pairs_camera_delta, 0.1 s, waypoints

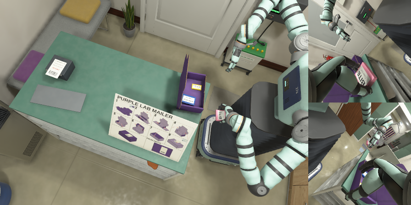R 438 -219 1252, -14 36 92, -34 86 -39, 67, tips 13 0 105, 18 79 105, 4 79 105. L 354 69 1139, -28 33 90, -11 92 -37, 57, tips 13 -7 105, 18 -77 107, 3 -74 106. Base. Camera 2101, 8 -38 -92

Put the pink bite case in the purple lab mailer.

R: position x=+0 y=+2 z=-1 rotation rx=+0.1 ry=-0.3 rz=+0.1 grip=+1 thumb thumb_x=+0 thumb_y=+1 thumb_z=+0 index index_x=+0 index_y=+0 index_z=+0 middle middle_x=+0 middle_y=+0 middle_z=+0 | L: position x=+0 y=+2 z=-1 rotation rx=+0.1 ry=-0.2 rz=+0.2 grip=-15 thumb thumb_x=+0 thumb_y=-14 thumb_z=-1 index index_x=+0 index_y=+1 index_z=+0 middle middle_x=+0 middle_y=+10 middle_z=-1 | base forward=+5 left=-22 turn_left=+1.5
